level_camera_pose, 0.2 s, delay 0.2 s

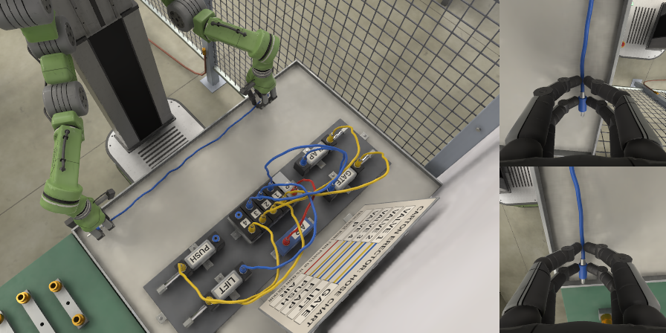R -410 1121 307, 5 100 0, 65 -3 -76, 1, tips 18 -8 148, 18 9 147, -18 12 146, -18 -12 146. L 51 1120 737, 0 100 -4, -72 2 70, 1, tips 18 8 148, 18 -9 148, -18 -12 147, -18 12 147. Base. Camera 1159, 1 91 40, 100 -1 0
R397780327505600500565497424001t500500500i500500500m500500500r500500500 L513780434500600496428502570001t500500500i500500500m500500500r500500500 B500500500

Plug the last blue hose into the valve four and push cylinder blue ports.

R404769321520598491546482413000t500515492i500481490m500484493r500516493 L518769427510598485414516548000t500485493i500521490m500517492r500483493
